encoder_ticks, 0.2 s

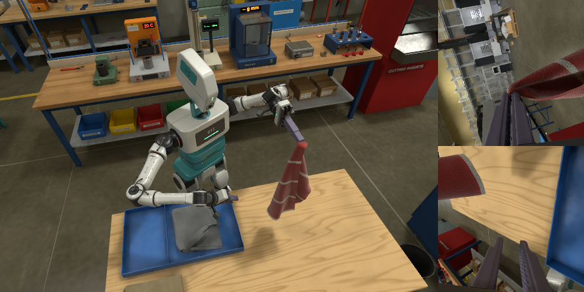R joints 78 60 -74 105 -62 64 -111, 459 -126 224, 5 71 -70, -51 -59 -63, 27. L joints 120 33 -77 90 62 -59 -46, 638 70 642, 92 -35 -18, -13 15 -98, 4. Torso joints 399. Base. Camera 1032 -651 1386, -56 44 -70, 65 76 -4
2934,2736,1205,3245,1342,2775,791,27,3411,2425,1173,3074,2749,1382,1521,4,399,0,0,2048

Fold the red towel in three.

2927,2753,1219,3243,1374,2748,836,30,3407,2433,1180,3080,2764,1391,1506,5,399,0,0,2048
